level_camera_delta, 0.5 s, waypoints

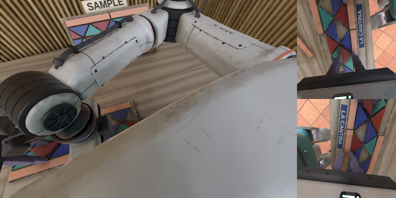R -125 380 68, 0 100 0, -30 0 95, 22. L -317 375 46, 0 100 0, 31 0 -95, 40. Base. Camera 1269, 0 86 52, 100 0 0

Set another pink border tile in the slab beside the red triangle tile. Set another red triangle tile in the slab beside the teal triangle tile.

R500502500500499500515 L500507500500502500510 B500500500
